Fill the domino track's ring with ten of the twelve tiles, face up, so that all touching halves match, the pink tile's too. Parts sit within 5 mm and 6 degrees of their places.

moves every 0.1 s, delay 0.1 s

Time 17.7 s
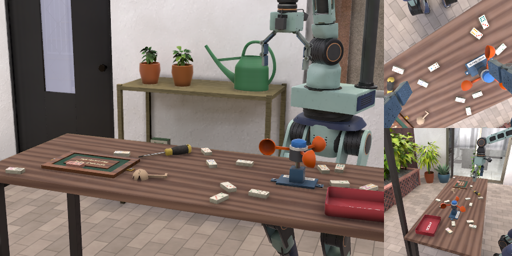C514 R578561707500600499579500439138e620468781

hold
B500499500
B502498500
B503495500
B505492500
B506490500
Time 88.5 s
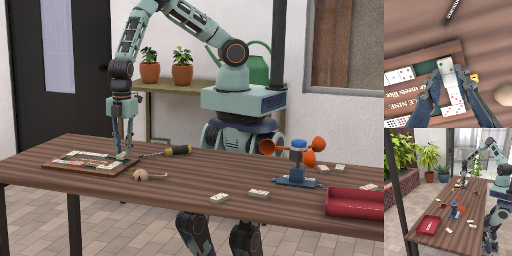C514 R441633706500600500593500463027e468504766

R500510500
R500508499
R500505499
R500503500
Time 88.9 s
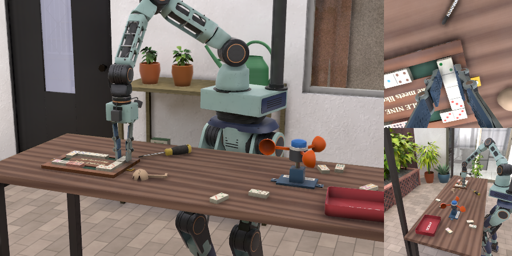C514 R441637706500600500593500463027e467507765

hold
hold
R500501501500500500519
hold
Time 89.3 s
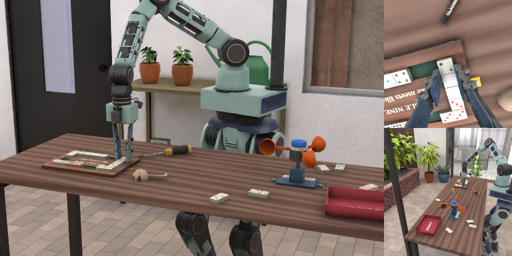C514 R441637706500600500593500463027e467507764

R500500500
hold
hold
hold
R500497500
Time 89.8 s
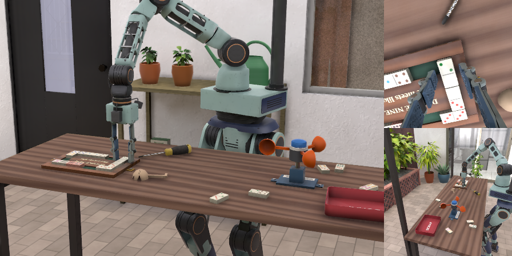C514 R441637706500600500593500463046e467507764

R500491500
R506484500
R517478499
R532479498
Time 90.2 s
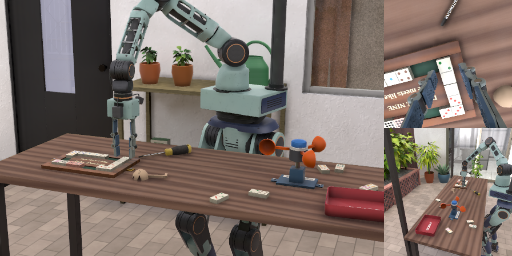C514 R443632706500600500593500463046e469504765

R545486497e519479498
R551493496
R553497497
R554499496
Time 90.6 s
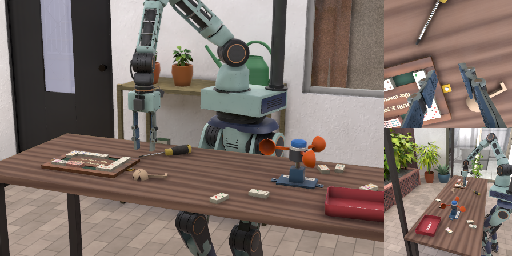C514 R463627704499600500593501463046e477494764

R553500497
R553500497
R554500497
R553500496e518493484
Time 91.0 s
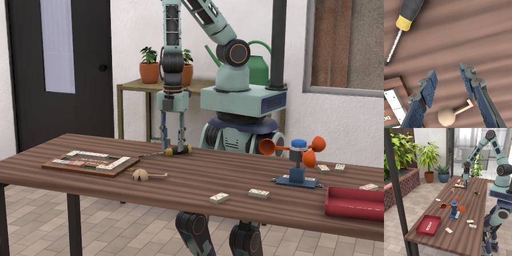C514 R490627702499600500593501463046e491486755

R553501496e518495484
R553501497
R554500497
R553499496
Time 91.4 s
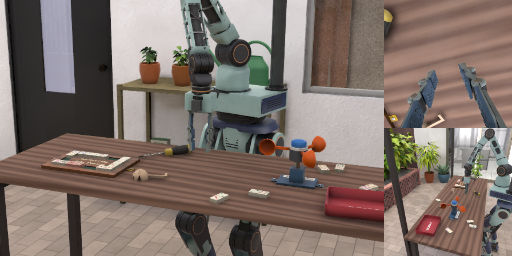C514 R514627701499600500593501463046e501483747

R553500496
R553500497
R554500496
R554501496e523503481
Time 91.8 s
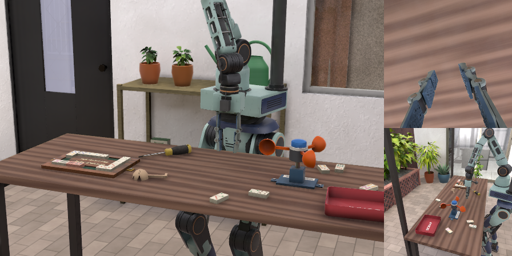C514 R538627699499600500593501463046e514482738

R553501496e522504481
R553500496e525504481
R553500496e526505482
R553500497
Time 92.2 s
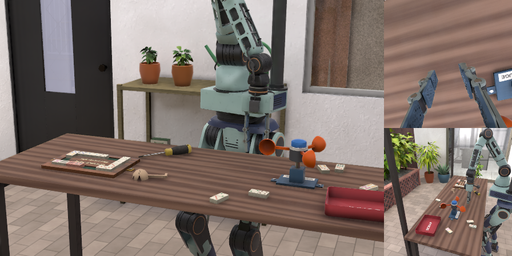C514 R558627698499600500593501463046e522483732

R553500496
R554500496
R554500496
R553500496
